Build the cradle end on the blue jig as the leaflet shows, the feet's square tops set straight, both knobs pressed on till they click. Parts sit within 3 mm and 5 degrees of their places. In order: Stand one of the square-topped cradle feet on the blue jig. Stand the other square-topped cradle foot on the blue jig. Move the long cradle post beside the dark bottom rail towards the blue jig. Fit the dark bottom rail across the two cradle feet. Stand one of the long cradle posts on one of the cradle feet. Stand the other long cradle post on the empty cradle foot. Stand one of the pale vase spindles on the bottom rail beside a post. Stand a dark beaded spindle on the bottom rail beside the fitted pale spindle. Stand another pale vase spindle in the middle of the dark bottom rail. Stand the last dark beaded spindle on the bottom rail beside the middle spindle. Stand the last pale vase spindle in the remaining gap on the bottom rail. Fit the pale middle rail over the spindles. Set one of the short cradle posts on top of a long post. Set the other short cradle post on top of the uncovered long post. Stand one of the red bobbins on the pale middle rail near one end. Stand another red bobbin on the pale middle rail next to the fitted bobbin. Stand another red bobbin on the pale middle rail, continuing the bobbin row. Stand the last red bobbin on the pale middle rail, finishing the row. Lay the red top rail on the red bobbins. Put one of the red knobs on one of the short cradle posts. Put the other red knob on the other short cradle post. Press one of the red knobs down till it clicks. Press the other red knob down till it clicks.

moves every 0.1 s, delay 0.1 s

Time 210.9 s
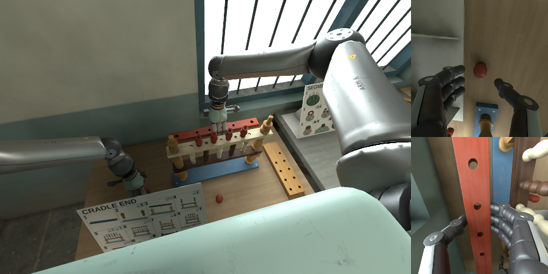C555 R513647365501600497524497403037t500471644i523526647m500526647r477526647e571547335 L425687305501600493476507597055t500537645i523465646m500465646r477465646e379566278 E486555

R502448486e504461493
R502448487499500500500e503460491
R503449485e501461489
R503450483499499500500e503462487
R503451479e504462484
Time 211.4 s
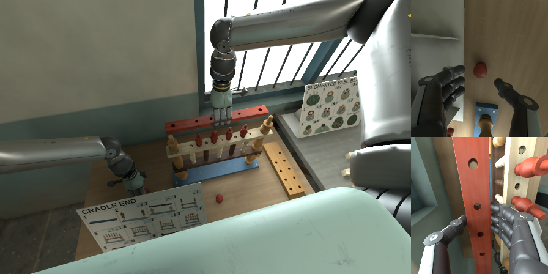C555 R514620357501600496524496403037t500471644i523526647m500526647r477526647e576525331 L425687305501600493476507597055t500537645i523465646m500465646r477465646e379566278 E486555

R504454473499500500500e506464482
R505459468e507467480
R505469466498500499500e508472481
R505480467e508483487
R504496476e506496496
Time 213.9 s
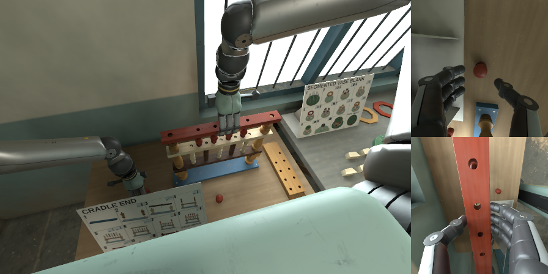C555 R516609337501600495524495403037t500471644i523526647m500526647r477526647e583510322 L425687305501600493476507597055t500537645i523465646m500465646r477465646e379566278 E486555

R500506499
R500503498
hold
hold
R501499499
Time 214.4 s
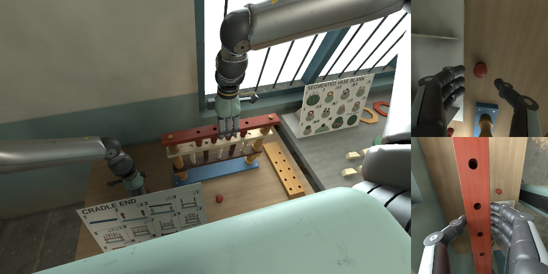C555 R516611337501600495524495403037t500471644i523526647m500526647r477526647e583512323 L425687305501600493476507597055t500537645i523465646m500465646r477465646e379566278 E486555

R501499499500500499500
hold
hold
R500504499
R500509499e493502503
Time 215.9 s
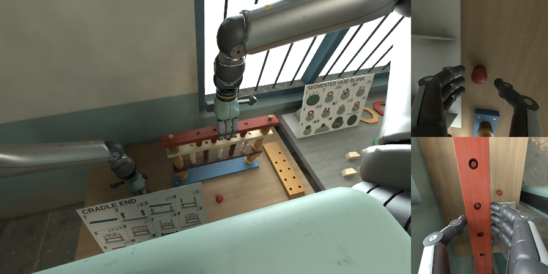C555 R516614337503600495524495403040t500470644i523527647m500527647r477527647e581513324 L424694305501600493476507597055t500537645i523465646m500465646r477465646e380570279 E486555

R501497498t500499500i500501500m500501500r500501500 L501515499e504516498
R501488498t500497500i500503500m500503500r500503500 L500508499e501513496
R501479495t500492500i500508500m500508500r500507500
R501479481i500508500m500508500r500508500 L500499499
R502484465t500495500e506489491
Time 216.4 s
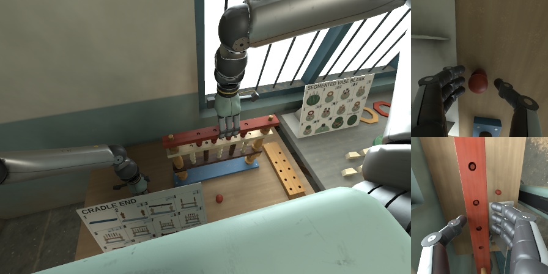C555 R516608336502600495524495403048t500466645i523532647m500532647r477531647e582510322 L425699305501600493476507597055t500537645i523465646m500465646r477465646e382576278 E486555

R503495455499500500500e505493494
R502507454
R502525463
R501540475
R501548483
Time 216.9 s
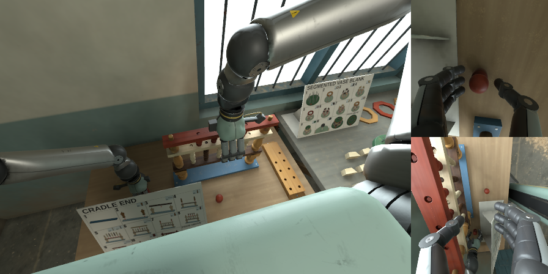C555 R517613316502600495524495403056t500462645i523536647m500536647r477536647e583510322 L424699306501600493476507597055t500537645i523465646m500465646r477465646e382576279 E486555

R501548487e484528518
R501549487e483530517
R501549487e483534517
R501549487e485537516
R501549488
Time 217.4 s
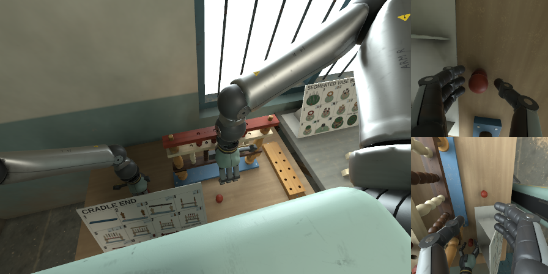C555 R517640309503600494524494403056t500462645i523536647m500536647r477536647e575526331 L425699305501600493476507597055t500537645i523465646m500465646r477465646e382576278 E486555

R501549489e494550511
R500548489499500501500
R501549488
R501549488e497552499
R501546489e500548497
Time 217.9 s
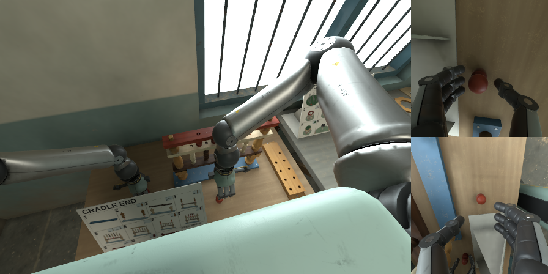C555 R517668303503600493525493403056t500462645i523536647m500536647r477536647e569551336 L425700305501600493476507597055t500537645i523465646m500465646r477465646e382576278 E486555

R501542491e503544494
R500533494e505536493
R501523496e503524494
R501512498e501511497
R500503499e500503499
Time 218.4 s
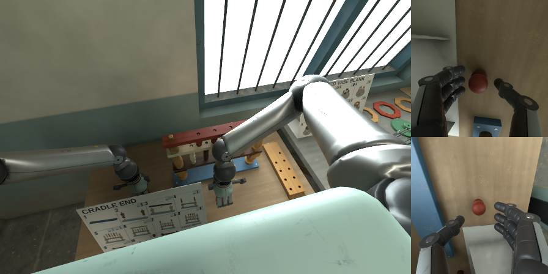C555 R518686299503600493525493403056t500462645i523536647m500536647r477536647e570572334 L424699305501600493476507597055t500537645i523465646m500465646r477465646e382576278 E486555

Re500501499
hold
Lt500489499m500506500
Lt500489500m500504501
Lt500490500
Lt500491500m500504501
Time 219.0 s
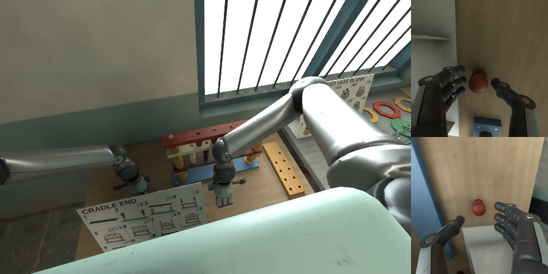C555 R518687299502600493525493403056t500462645i523536647m500536647r477536647e570573333 L425700305501600493476507597044t500530645i523465646m500468647r477465646e382576278 E486555

Lt500493500m500504501
Lm500504501
Lm500504501
Lm500504501
Lm500504501
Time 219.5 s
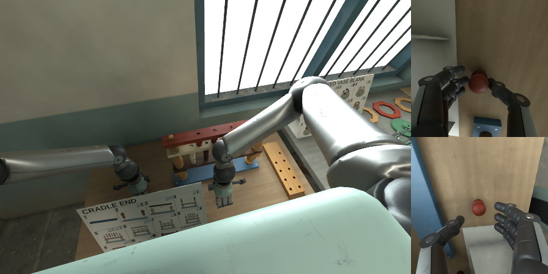C555 R518687299502600493525493403056t500462645i523536647m500536647r477536647e570573333 L425700305501600493476507597031t500522645i523465646m500473648r477465646e382576278 E486555

Lm500505500
Lm500506500
Lm500506499
Lm500506499
R501501499i500499500m500499500r500499500 L501497499m500507499
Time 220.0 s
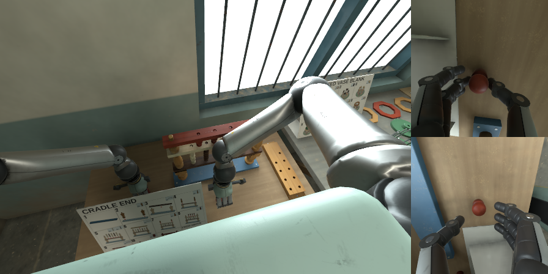C555 R518687299502600493525493403056t500462645i523536647m500536647r477536647e570573333 L425700305501600493476507597025t500522645i523465646m500479649r477465646e382576278 E486555

R500508499t500501501 L501487500t500498499
R500516499 L502475501
R500521498 L507462502t500496498
R500522498t500501500 L512454504t500495498
R500520499e501517494 L515450506t500494499
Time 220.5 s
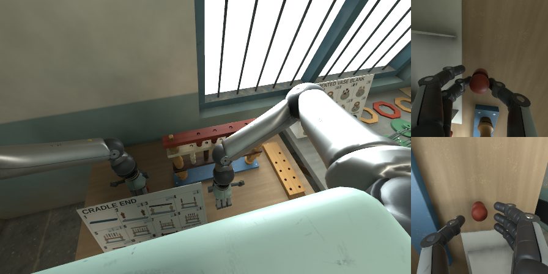C555 R518694299502600493525493403054t500463645i523535647m500535647r477535647e570577332 L427687306501600493476507597023t500522645i523465646m500481649r477465646e380571278 E486555

R501516500e505517493 L517450507
R501509500e505512495 L519449508
L518450507
Re501500500 L518449507e507471509
L517450506e509467510
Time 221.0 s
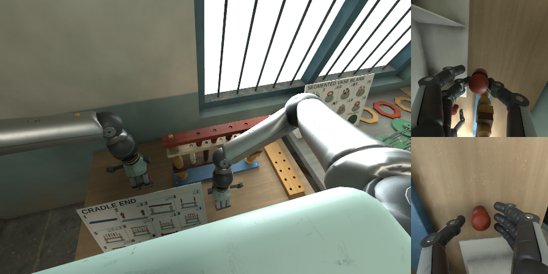C555 R517699299502600493525493403054t500464645i523535647m500535647r477535647e570584330 L435660311501600493476507597022t500520645i523465646m500480649r477465646e380557281 E486555

L518449507e511460510
R501500499 L518449507e515455509
L518449507e516454506
L518449507e517455503
L518450506e517457500
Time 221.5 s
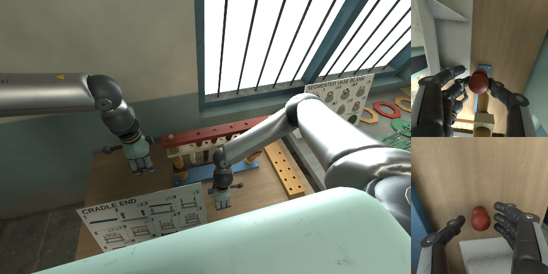C555 R517700299502600493525493403054t500464645i523535647m500535647r477535647e571584329 L445633315501600494476506597022t500520645i523465646m500480649r477465646e386535285 E486555

L517450507e517461498
L518449507e520459496
L519452508e521463496
L525456510500500499500e525470500
L531461513e532470501
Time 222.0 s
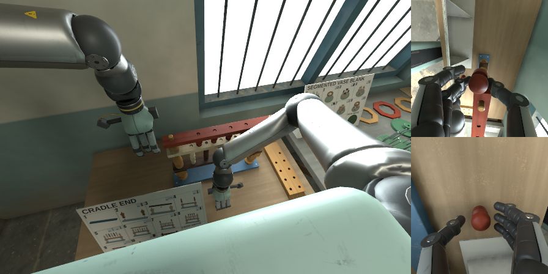C555 R517700299502600493525493403054t500464645i523535647m500535647r477535647e571584330 L455606320501600494476506597022t500520645i523465646m500480649r477465646e396513284 E486555

L533469514e536475504
L531478512
L522494508
L511508504
L503509501
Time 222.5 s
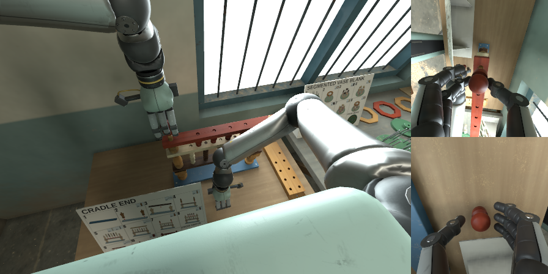C555 R517700299502600493525493403054t500464645i523535647m500535647r477535647e570584330 L469596326501600493476507597022t500520645i523465646m500480649r477465646e411503286 E486555

L500503499
hold
hold
hold
hold
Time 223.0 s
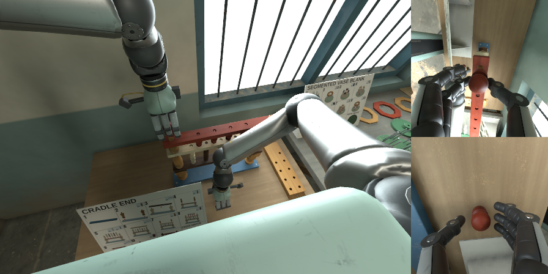C555 R517700299502600493525493403054t500464645i523535647m500535647r477535647e570584330 L470598327502600493476507597022t500520645i523465646m500480649r477465646e412504287 E486555

Rt500510500m500494500
Rm500496501
Rt500510500
Rt500510500m500496502
hold
Rm500496501
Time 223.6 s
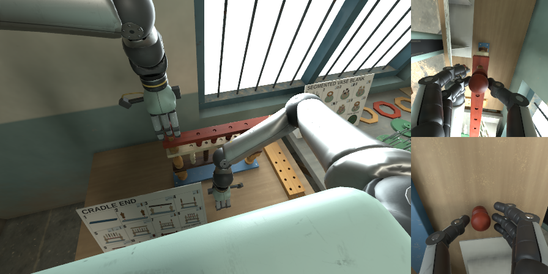C555 R517700299502600493525493403040t500474645i523535647m500531648r477535647e570584330 L470598327502600493476507597022t500520645i523465646m500480649r477465646e412504287 E486555

Rm500494500
Rm500493500
Rm500493500
Rm500493500
Rm500493499
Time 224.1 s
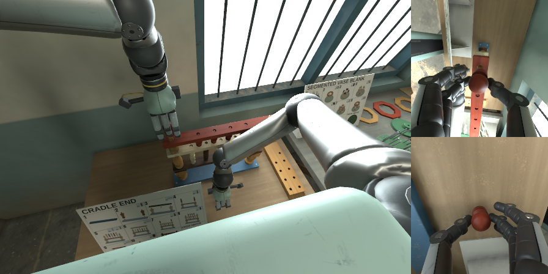C555 R517700299502600493525493403027t500479645i523535647m500523649r477535647e570584330 L470598327502600493476507597022t500520645i523465646m500480649r477465646e412504287 E486555

Rt500501499m500492498
R500497499m500492498 L499500498
R500487499 L498503498499500499500
R501474500t500503498 L496505497498500499500
R504461504t500505498 L497504497498500499500
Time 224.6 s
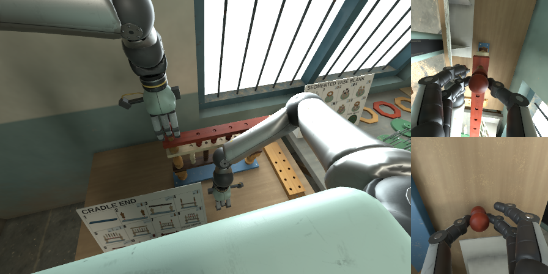C555 R517698299502600493525493403023t500477645i523535647m500518649r477535647e571583330 L469598327502600493476507597022t500520645i523465646m500480649r477465646e411505287 E486555

R507453508t500507498
R510450510
R511448511e519461504
R512448511e517460501
R511448511
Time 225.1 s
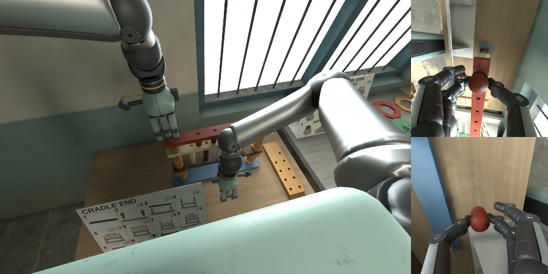C555 R521673304502600493525493403022t500479644i523535647m500519649r477535647e580566332 L469600326503600491476510597022t500520645i523465646m500480649r477465646e410506288 E486555

R511448512
R511448512
R511447512e518457490
R511448512e517451488
R510448511e515451484
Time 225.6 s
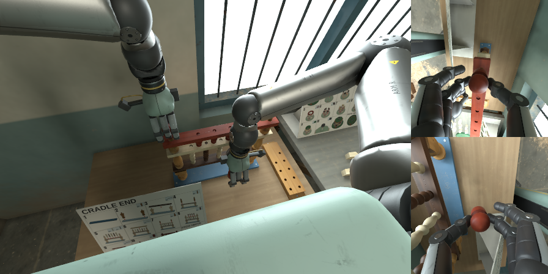C555 R528645311502600494524493403022t500479644i523535647m500519649r477535647e591544329 L469599326503600491476510597022t500520645i523465646m500480649r477465646e410506288 E486555

R510448512e516456481
R512449513e517459477
R514452515e517464475
R520457522e519474474
R525463529500500499500e518479476
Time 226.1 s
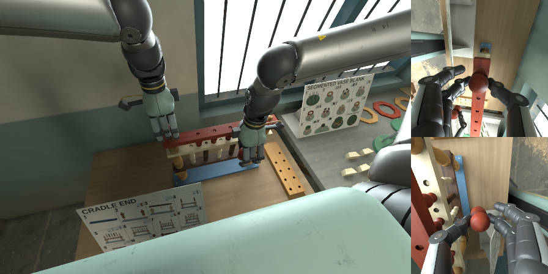C555 R534618318502600493524493403022t500479644i523535647m500519649r477535647e602521318 L469600326503600491476510597022t500520645i523465646m500480649r477465646e410506288 E486555

R528469532e514484479 L499499499
R530471534e510483480
R530474534e506487485
R530475535500500499500e501486489
R528479532e496485493
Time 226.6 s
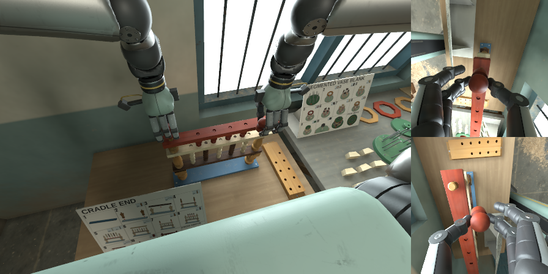C555 R550600336502600493524493403022t500479644i523535647m500519649r477535647e611512305 L469599326503600491476509597022t500520645i523465646m500480649r477465646e410506288 E486555

R524484528e495489496
R516498518
R508510509
R503510502
R500503499
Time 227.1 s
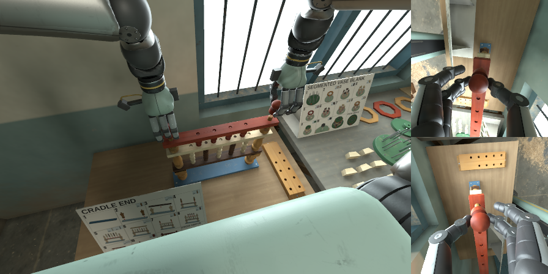C555 R561596349502600492524492403022t500479644i523535647m500519649r477535647e610509303 L469599326503600491476509597022t500520645i523465646m500480649r477465646e410505288 E486555

hold
hold
hold
hold
R498499498 L499500498
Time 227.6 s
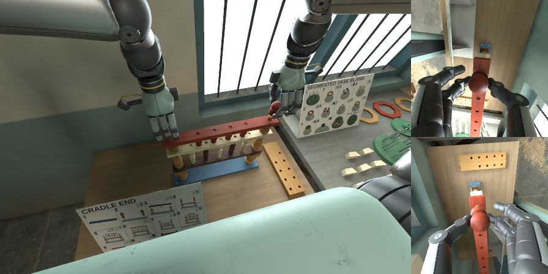C555 R561597349503600493524492403022t500479644i523535647m500519649r477535647e610510304 L469599326503600491476509597022t500520645i523465646m500480649r477465646e410505288 E486555

L498500498
R498499498
hold
hold
R499503498499500500500 L500498499500500502500
